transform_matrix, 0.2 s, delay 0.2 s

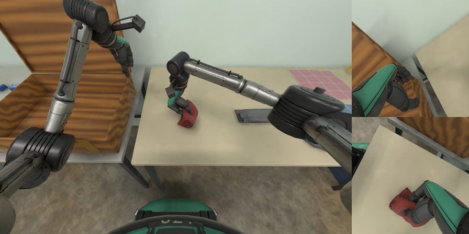R 488 -44 848, -17 -61 -78, 20 75 -63, 8, tips 14 27 125, 21 50 125, 5 50 126, -13 47 121, -28 49 109. L 585 182 1005, 0 1 -100, -100 -6 0, 51, tips 15 -14 124, 21 -79 125, 4 -80 125, -12 -80 121, -27 -82 109. Base. Head 0 45. Camera 136 0 1284, 61 0 -79, 0 -100 0
right matrix: -0.966 0.197 -0.167 0.488 0.258 0.751 -0.607 -0.044 0.006 -0.630 -0.777 0.848; gripper: 0.008; thumb: 0.014 0.027 0.125; index: 0.021 0.050 0.125; middle: 0.005 0.050 0.126; ring: -0.013 0.047 0.121; little: -0.028 0.049 0.109
left matrix: 0.062 -0.998 -0.004 0.585 -0.998 -0.062 0.006 0.182 -0.006 0.004 -1.000 1.005; gripper: 0.051; thumb: 0.015 -0.014 0.124; index: 0.021 -0.079 0.125; middle: 0.004 -0.080 0.125; ring: -0.012 -0.080 0.121; little: -0.027 -0.082 0.109
base: 0.000 0.000 0.000
head: 0.001 0.786

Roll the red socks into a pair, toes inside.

right matrix: -0.966 0.161 -0.202 0.488 0.258 0.611 -0.748 -0.044 0.003 -0.775 -0.632 0.847; gripper: 0.000; thumb: 0.021 0.078 0.099; index: 0.017 0.023 0.111; middle: 0.005 0.035 0.118; ring: -0.011 0.042 0.118
left matrix: 0.062 -0.998 -0.004 0.585 -0.998 -0.062 0.005 0.182 -0.006 0.004 -1.000 1.005; index: 0.021 -0.080 0.125; middle: 0.004 -0.081 0.125; ring: -0.013 -0.080 0.121
